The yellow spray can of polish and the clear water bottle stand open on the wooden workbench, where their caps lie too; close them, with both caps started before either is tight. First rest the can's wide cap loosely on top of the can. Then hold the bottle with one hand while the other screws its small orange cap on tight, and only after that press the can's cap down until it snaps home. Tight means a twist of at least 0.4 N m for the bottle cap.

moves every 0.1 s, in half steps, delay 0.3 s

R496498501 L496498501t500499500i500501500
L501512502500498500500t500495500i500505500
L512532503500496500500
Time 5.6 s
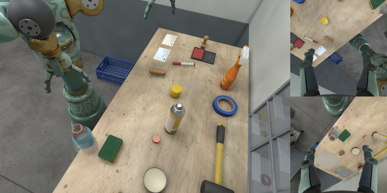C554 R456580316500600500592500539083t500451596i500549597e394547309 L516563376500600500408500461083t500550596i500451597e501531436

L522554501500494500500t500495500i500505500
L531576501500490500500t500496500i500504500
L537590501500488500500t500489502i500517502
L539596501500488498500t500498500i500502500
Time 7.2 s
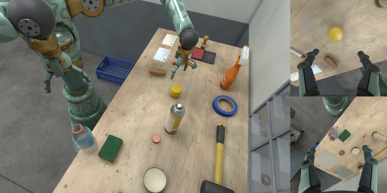C554 R456580316500600500592500539083t500450596i500549597e394547309 L545630375499600500423499436072t500542597i500459597e517561428

L500524502
L498510501500500500500
L498502501
hold
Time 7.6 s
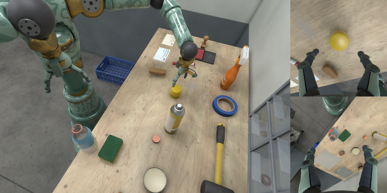C554 R456580316500600500592500539083t500450596i500549597e394547309 L548641375500600500425500433072t500542597i500459597e518571425

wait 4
L493494502
hold
hold
hold
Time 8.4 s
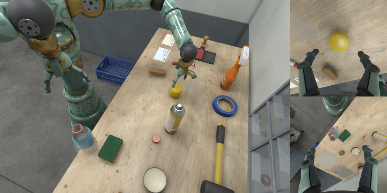C554 R456580316500600500592500539083t500450596i500549597e394547309 L548642375500600500425500433072t500542597i500459597e518572425

L498506501
L496520501
L495538503
L496552501
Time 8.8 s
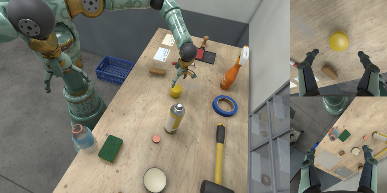C554 R456580316500600500592500539083t500450596i500549597e394547309 L547642375500600500425500433072t500542597i500459597e518571425

L498550501
L498538501t500496500i500504500
L498526501t500494500i500508501
L496516501t500496500i500504500
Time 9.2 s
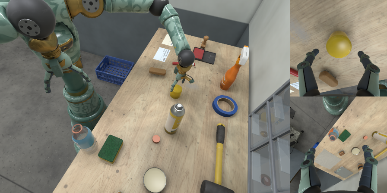C554 R456580316500600500592500539083t500450596i500549597e394547309 L547651375500600500425500433072t500542597i500459597e518577424

L496510501t500490500i500511500
L497504503i500510500
Li500510500
L498498501t500503500i500503500
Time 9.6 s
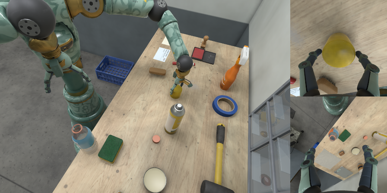C554 R456580316500600500592500539083t500450596i500549597e394547309 L547656375500600500425500433062t500537597i500464597e517582422

Lt500496500i500514499
Lt500488499i500523496
Lt500483499i500524495
Lt500480498i500526493
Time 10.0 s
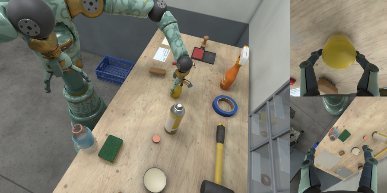C554 R456580316500600500592500539083t500450596i500549597e394547309 L547657375500600500425500433054t500534597i500469597e517582422

L496494501t500479497i500526493
L499478498
L500458492i500527492
L508438477500498500500
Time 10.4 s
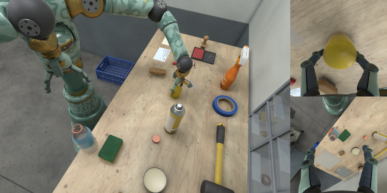C554 R456580316500600500592500539083t500451596i500549597e394547309 L547657375500600500425500433049t500532597i500472597e517583422

L514426460500494500500
L517422447500494500500
L521424437500494500500
L525428430500494500500
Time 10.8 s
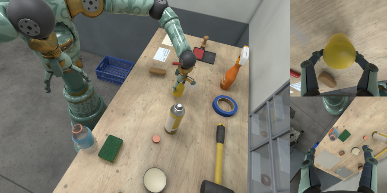C554 R456580316500600500592500539083t500450596i500549597e394547309 L549647371500600500426500433048t500531597i500472597e518580422

L524432426500494500500
L524434426500494498500
L524434428500494498500
L516432426500494500500
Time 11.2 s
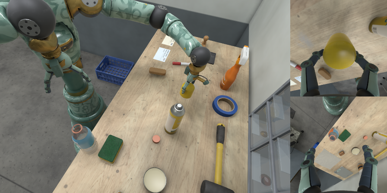C554 R456580316500600500592500539083t500450596i500549597e394547309 L554632357499600500429499429048t500531597i500472597e519584412

L506430425500494500500
L486428431500494498500
L463430440499494498500
L441444457498494500500
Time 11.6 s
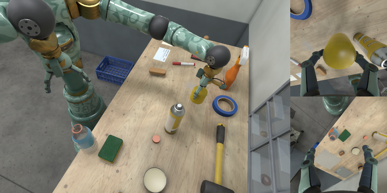C554 R456580316500600500592500539083t500450596i500549597e394547309 L559618341499600500433499426048t500531597i500472597e518584392

L426458474500494500500
L425472486500494500500e503504511
L434482490e505496514
L450494494500498500500e504494507
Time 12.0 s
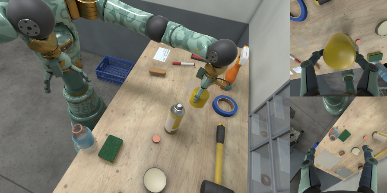C554 R456580316500600500592500539083t500450596i500549597e394547309 L550605329500600500436500423048t500531597i500472597e516578381

L466504498e503498505
L480504499e500500498
L490500500e499498498
Le499496496
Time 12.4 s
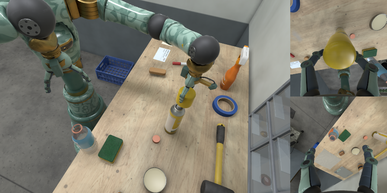C554 R456580316500600500592500539083t500450596i500549597e394547309 L538603327500600500438500422048t500531597i500472597e517578384

hold
hold
hold
L495512503
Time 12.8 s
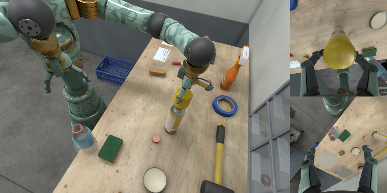C554 R456580316500600500592500539083t500450596i500549597e394547309 L537603327500600500438500422048t500531597i500472597e518578385

L495526503
L495532503
L495532503
L495528503
L496524501
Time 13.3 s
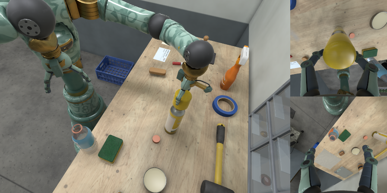C554 R456580316500600500592500539083t500450596i500549597e394547309 L537606327500600500438500422048t500531597i500472597e518579385

L498518501
L498514501
L496508501
L496504501t500486498i500523495
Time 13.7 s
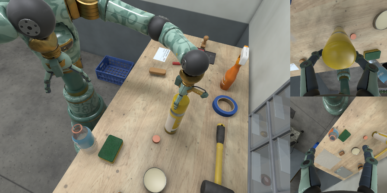C554 R456580316500600500592500539083t500450596i500549597e394547309 L536612327500600500438500422050t500531597i500470597e517582386

Lt500495500i500508500
Lt500501500i500499500
Lt500503500i500497500
Lt500504500i500495500
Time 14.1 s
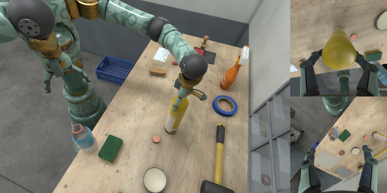C554 R456580316500600500592500539083t500450596i500549597e394547309 L536615327500600500438500422051t500532597i500470597e517583387

Lt500508500i500491500
Lt500506500i500493500
Lt500503500
Li500499500
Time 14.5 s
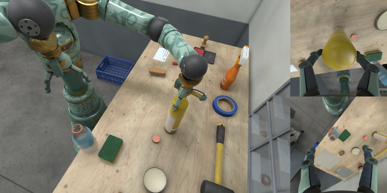C554 R456580316500600500592500539083t500450596i500549597e394547309 L536616327500600500438500422057t500535596i500467597e517583387

hold
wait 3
R490512500514520503500 L495474503
R484526496527540509500 L490448506500498500500t500494500i500505500
R481532495535550508500 L476426515500492500500t500495500i500503500
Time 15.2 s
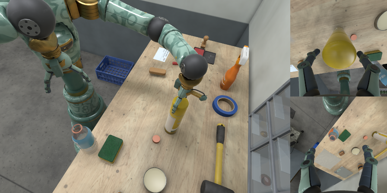C554 R456580316500600500592500539083t500450596i500549597e394547309 L536616327500600500438500422068t500540597i500461597e517583387

R481530495538554505500 L460424521500488500500t500492501i500512501e510462519
R481530495539554501500 L445470515500484500500t500498500i500504500e509472523
R479530495539554499500 L440528500500482500500i500504500
R479530495538554495500 L452572478500482500500i500502499
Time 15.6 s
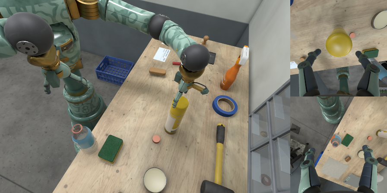C554 R454585315497599517599500517083t500450596i500549597e392552307 L535606328500600500440500420062t500536597i500463597e518579387

R479530495537554491500e443544488 L468594461500484500500t500499499
R479530495536554486500e434540494 L482602455500482500500t500497500
R478530497535554484500 L486602457500482500500t500498500i500503500
R480530499534554479500 L487600462500484500500t500491500i500514499
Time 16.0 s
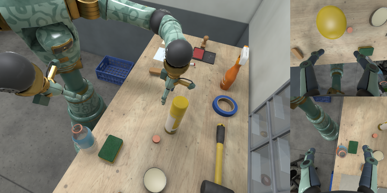C554 R451591315511590543597500476083t500450596i500549597e383561304 L524609328500600500450500413054t500534597i500469597e519579390

R480530499530552477500 L488596466498484500500t500498500i500501500
R478530499527552474500 L490586473498486500500t500494499i500508499
R480532499526554471500 L492574484500490500500t500502500i500493500
R479532501522554468500 L494554492t500502500
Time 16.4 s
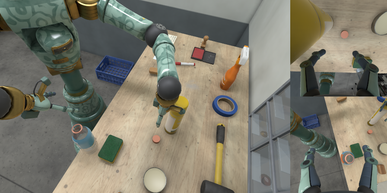C554 R447598314541573554580500440083t500450596i500549597e368570304 L521631318499600501461500408046t500530597i500473597e514588381

R481530502519554465500 L497536497
R481530502515554463500 L498520500
R482532500511554462500 L500508502
R484530500507552463500
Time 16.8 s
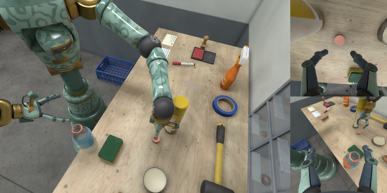C554 R444604313574551543550500414083t500450596i500549597e350580310 L520648314499600500469500405043t500528596i500474597e509594376

R487530503505550464500
R485532501502546467500
R484536500500538473500
R482542500499532477500
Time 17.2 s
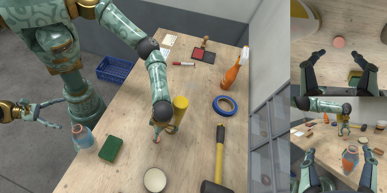C554 R440611312596525513513500401083t500450596i500549597e338590320 L519651313500600500469500405048t500529596i500471597e508595375

R472564495499520485500
R465586490499510496500e522584614
R474588488
R492572490
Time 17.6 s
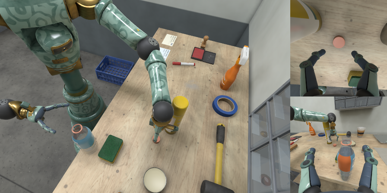C554 R438618312599504485485500401083t500450596i500549597e335609337 L519651313500600500468500405048t500529596i500471597e508595375

R508550492
R515532496
R511516498
R504506501
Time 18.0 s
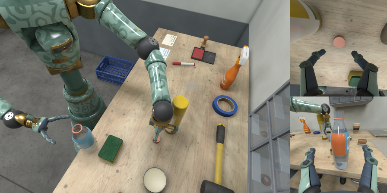C554 R433635309598502480480500402083t500450596i500549597e341624355 L519651314500600500468500405048t500529596i500471597e508595375

hold
hold
hold
hold
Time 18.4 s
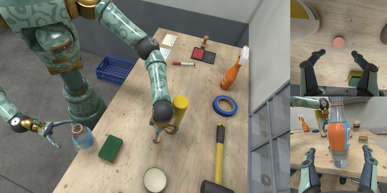C554 R435640308598502480480500402083t500450596i500549597e345626356 L520651313499600500468500405048t500529596i500471597e508595375

hold
R498496501 L500500502
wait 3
R523500497 L500522502
R549500491 L501546502
R562500488 L501548502
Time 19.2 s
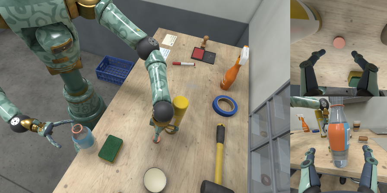C554 R435639308598502480480500402083t500450596i500549597e345626356 L520651313499600500468500405048t500529596i500471597e508595375

R562498490 L499538504
R555498493 L497526503
R547498493t500504500i500496500 L497516503
R534498494t500506502i500491503 L498508501
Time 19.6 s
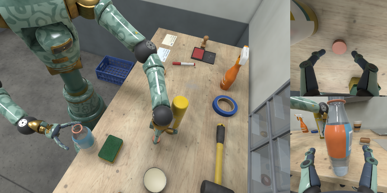C554 R444640306598502480480500402083t500450596i500549597e351628352 L520658313499600500468500405048t500529596i500471597e505598373

R523498497t500518504i500473504 L498504501t500494500i500506500
R515498499t500505499i500492499 L498502501t500488500i500512500
R508498500t500507498i500495497 Lt500488500i500512500
Rt500504499i500501499 Lt500489500i500512500
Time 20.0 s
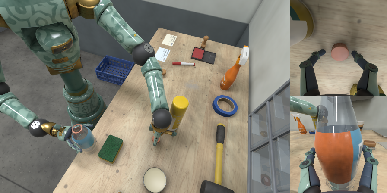C554 R454639304598502480480500402081t500454597i500546597e360629348 L520663314499600500469500405048t500529596i500471597e504599371

Rt500513501i500480499 Lt500495499i500508499
Rt500518499i500473496 Lt500482492i500527488
Rt500514498i500477496 Lt500471482i500540471
Rt500519495i500478493 Lt500467477i500543462
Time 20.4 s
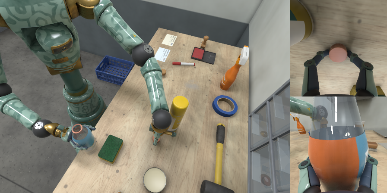C554 R457639304598502480480500402060t500464597i500534597e362629347 L520663313499600500468500405029t500519597i500479597e503600371

Rt500519496i500479494
Rt500518496i500478493 L497494503t500468478i500543461
R498504501t500517496i500476492 L495474505500498500500
R498506501t500517496i500474492 L489450503500494500500
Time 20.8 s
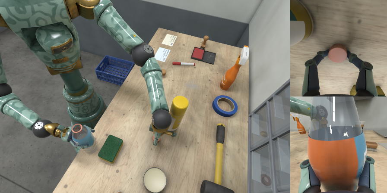C554 R457639304598502480480500402042t500472597i500524597e362629347 L520663313499600500468500405025t500517596i500481596e503600371

R497506503t500517496i500473491 L476426506500472500500
Rt500518496i500472490 L461412509500448500500
Rt500518495i500470488 L445406513500432500500
Rt500519495i500469487 L435408515500424500500
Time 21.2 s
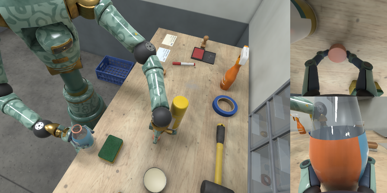C554 R457640304598502480480500402037t500475595i500524596e363629347 L519658314499600500470500405025t500516595i500480596e506598373

Rt500520494i500468486 L428412517500420500500
Rt500520494i500467485 L424416517500420500500
Rt500521493i500466484 L419420513500420500500
Rt500522493i500465483 L414424508500420500500e496484474
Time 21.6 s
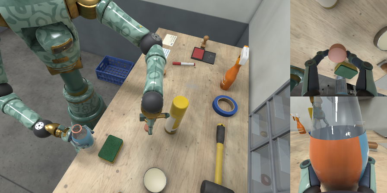C554 R457640304598502480480499402036t500477595i500523596e363629347 L509640316500600500515500401025t500516595i500480596e511593380

Rt500522493i500464482 L410428499502420500500e497460460
Rt500523492i500463480 L408434490501420502500e494446449
Rt500524492i500462479 L404442479500420502500e482442438
Rt500525491i500461478 L402452470500422500500e471442431
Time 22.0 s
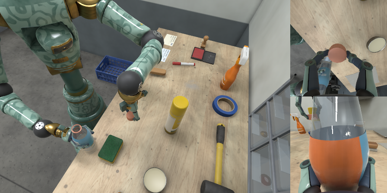C554 R457640304598502480480499402034t500478594i500523596e363629347 L492623319500600499567499426025t500516595i500480596e512591378

Rt500525490i500460476 L408460465500426500500e460452428
L412468462500430500500e452464433
Rt500527489i500459474 L423476463500438500500e451468441
L434484467500448502500
